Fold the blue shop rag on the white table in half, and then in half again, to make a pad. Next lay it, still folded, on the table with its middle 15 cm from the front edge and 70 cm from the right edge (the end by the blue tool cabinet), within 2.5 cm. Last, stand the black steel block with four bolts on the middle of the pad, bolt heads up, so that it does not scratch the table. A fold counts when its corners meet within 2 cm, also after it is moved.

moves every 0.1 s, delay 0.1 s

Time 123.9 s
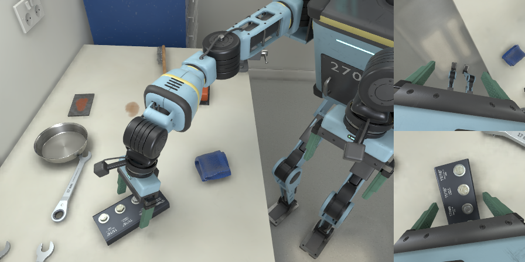C544 R459662345477596482440500580105e515597417 L565613334501600500433501574110e632571301

R499506501e517502484
R499502501e506501495
hold
R500500500500500500460
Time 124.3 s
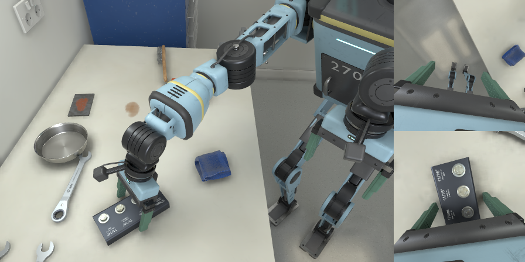C544 R458665345477596482440500580105e523598410 L565614334501600500433501574110e632571301

R500499500500500500460
R500500500500500500460
R499500500500500500460
R499500501500500500460
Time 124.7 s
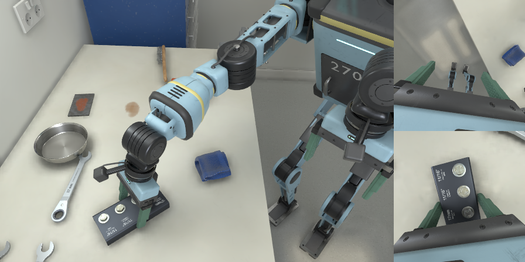C544 R458665345477596482440500580080e523598410 L565613334501600500433501574110e632571301

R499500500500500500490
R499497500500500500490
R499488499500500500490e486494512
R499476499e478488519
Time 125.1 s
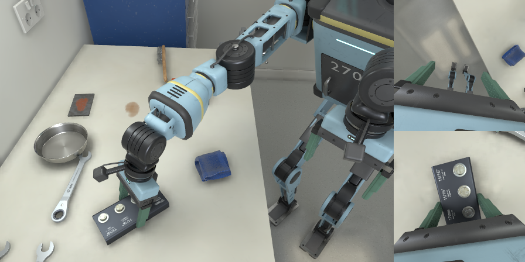C544 R458665345477596482439500580080e522598410 L565614334501600500433501574110e632571301

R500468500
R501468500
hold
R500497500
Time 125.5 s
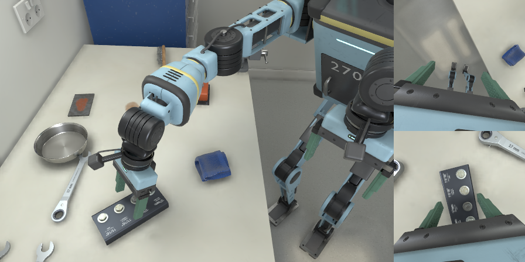C544 R458653345476596482440500580081e514593417 L565613334501600500433501574110e632571301

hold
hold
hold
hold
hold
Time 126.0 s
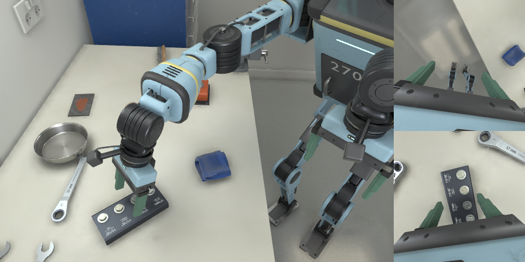C544 R458652345477596482440500580080e514592418 L565613334501600500433501574110e632571301

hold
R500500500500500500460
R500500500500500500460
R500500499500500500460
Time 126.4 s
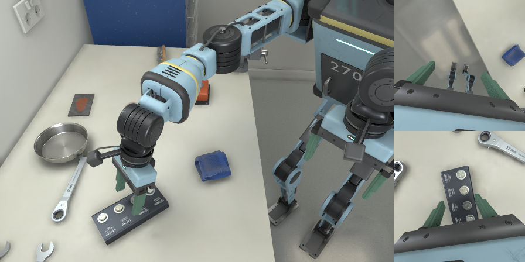C544 R458652345477596482440500580068e514592418 L565613334501600500433501574110e632571301

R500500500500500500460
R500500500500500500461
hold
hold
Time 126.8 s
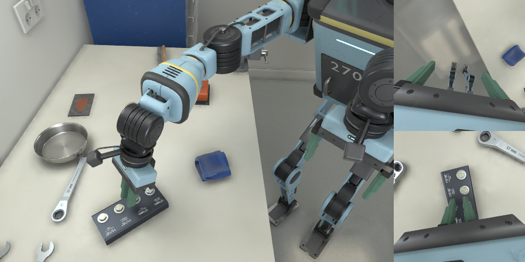C544 R458652345477596482440500580010e514592418 L565613334501600500433501574110e632571301

R501500500500500500540
R501500500500500500540
R499500500500500500540
R499500500500500500540
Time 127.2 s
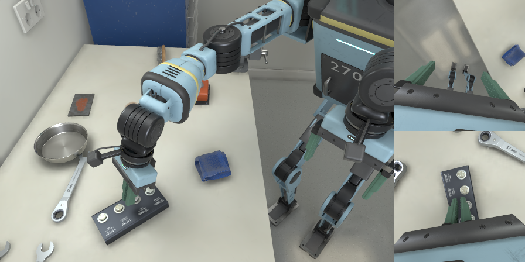C544 R458652345477596482440500580014e514592418 L565613334501600500433501574110e632571301

R501500499500500500540
R500500500500500500540
R500500500500500500540
R500500500500500500536
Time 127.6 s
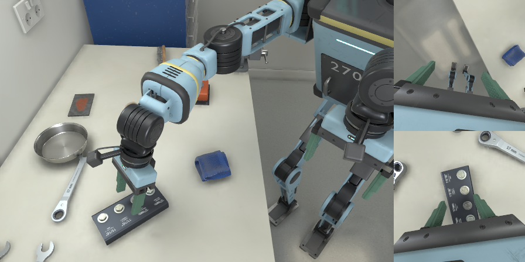C544 R458652345477596482440500580072e514592417 L565613334501600500433501574110e632571301

hold
hold
hold
hold
R501514502500501500500
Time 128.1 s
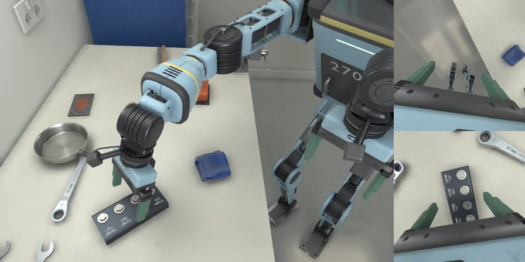C544 R458652345477596482440500580108e514592417 L565613334501600500433501574110e632571301

R502527504
R500529502
R497522499
R498514498
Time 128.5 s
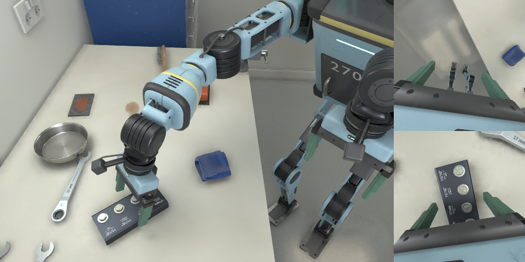C544 R458661346477596483440500580108e515597417 L565614334501600500433501574110e632571301

hold
R499501500
R500500500500501500460e499500501
R500500500500501500460e497500503
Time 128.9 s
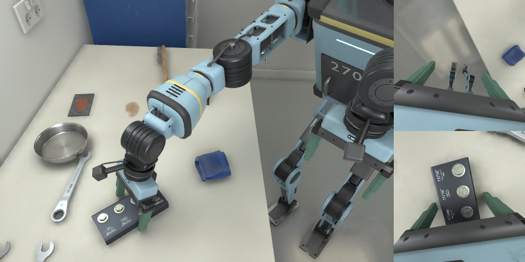C544 R457664345476596482440500580108e521598412 L565613334501600500433501574110e632571301

R499500500500500500460e499500503
R500500500500500500460
R500500500500500500490e501500501
R500500500500500500490e501499500
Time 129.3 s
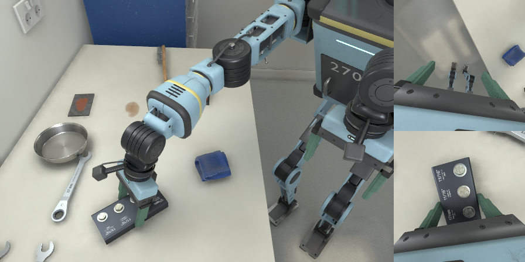C544 R457664345476596482441500581080e520599412 L565614334501600500433501574110e632571301

R500500500500500500490e500499500
R500492500e492496507
R500482500e485491514
R499470499e484485515
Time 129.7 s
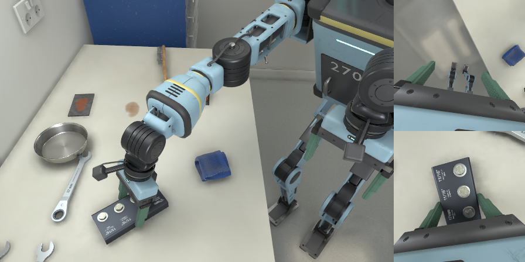C544 R458664345477596483441500581080e519598413 L565614334501600500433501574110e632571301

R500464500e486482512
R500472500e491486507
R500487500e496494502
hold
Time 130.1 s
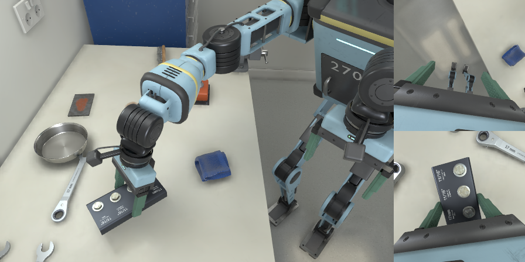C544 R457652345476596482441500581080e513592418 L565613334501600500433501574110e632571301

hold
R507496504
R515495509500499501500
R520495515500498500500e475494538
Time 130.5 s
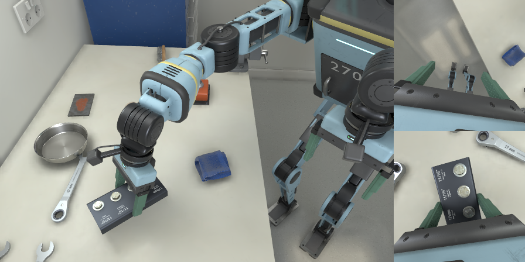C544 R459652346476596483441500581080e511592421 L565614334501600500433501574110e632571301

R526495519500497500500e477492539
R531495522500495500500e480493541
R536496525500493500500e483494541
R538497527500492500500e486496538
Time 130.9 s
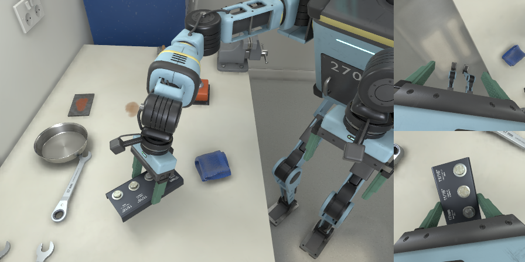C544 R469651353476595481437500578080e501590438 L565613334501600500433501574110e632571301

R538498527500490500500e489496535
R538498526500489500500e491496532
R538498526500488499500e493497530
R537499526501487499500e495498528
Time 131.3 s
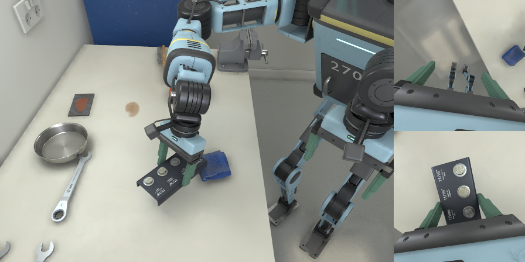C544 R486650365479595478427500568080e496588454 L565614334501600500433501574110e632571301

R537500526500487500500e497500525
R536503526500487500500e498502523
R534506524500488500500e499502520
R526511518500491500500e500505513
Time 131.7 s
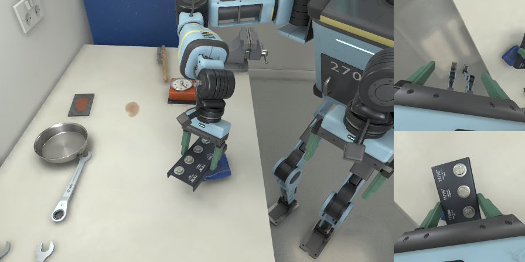C544 R502651377484595474415500553080e494588465 L565613334501600500433501574110e632571301

R513519509e501509504
R504523503e501511499
R500518500e501508497
R500510500500499500500
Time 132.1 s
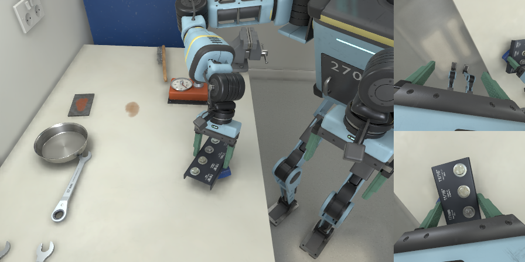C544 R509660382486595473411500546080e495592469 L565614334501600500433501574110e632571301

hold
hold
hold
hold
R500498500500500500500
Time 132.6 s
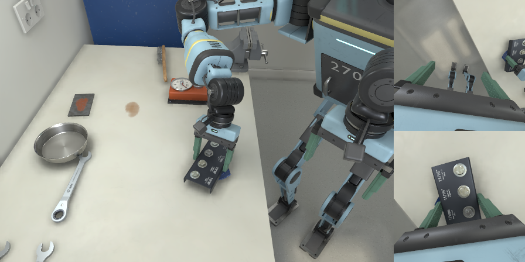C544 R509662381486595473411500545080e495593469 L565614334501600500433501574110e632571301

hold
hold
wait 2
R500498500
hold
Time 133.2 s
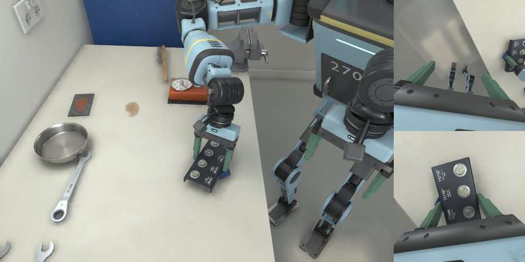C544 R509661381487595473411500545080e495593469 L565614334501600500433501574110e632571301

hold
hold
R500498500
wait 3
R500499500500500500511
R500501500
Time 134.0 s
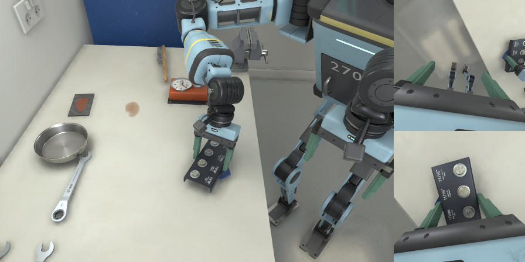C544 R508661381487595473411500545083e495592469 L565613334501600500433501574110e632571301

R500501501500500500506
R500496501
R500487500501500501507
R501474500
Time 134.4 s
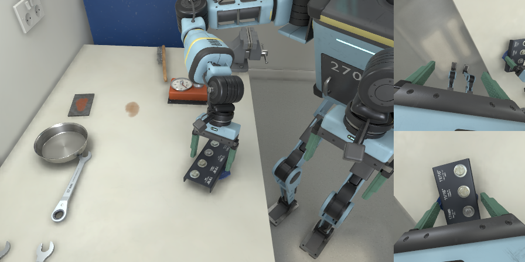C544 R508659382486595473411500545102e495592469 L565614334501600500433501574110e632571301

R501462499500500500505
R500460500
R500465500e500481501
R500477500
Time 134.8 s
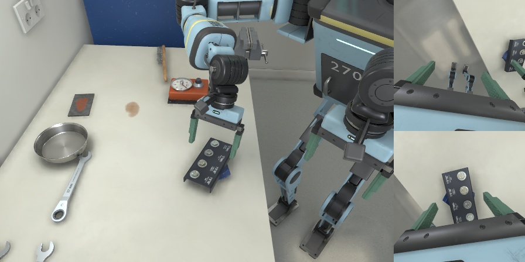C544 R509644382486595473411499545108e494586470 L565613334501600500433501574110e632571301

hold
R500500500
hold
hold
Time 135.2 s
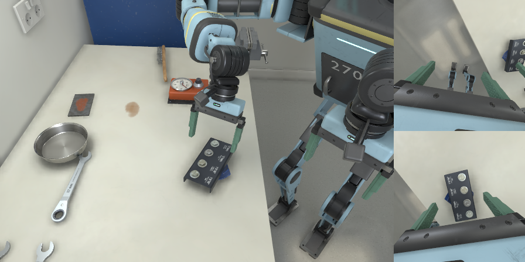C544 R509640381486595474411499545108e494583470 L565614334501600500433501574110e632571301

hold
hold
hold
hold
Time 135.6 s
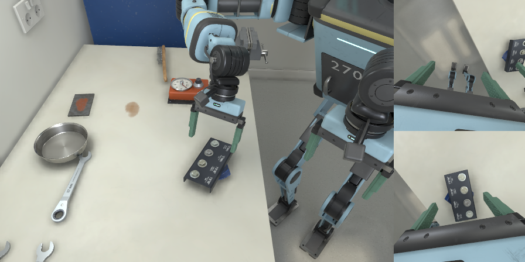C544 R509640381486595473411499545108e494583470 L565613334501600500433501574110e632571301

hold
hold
hold
hold
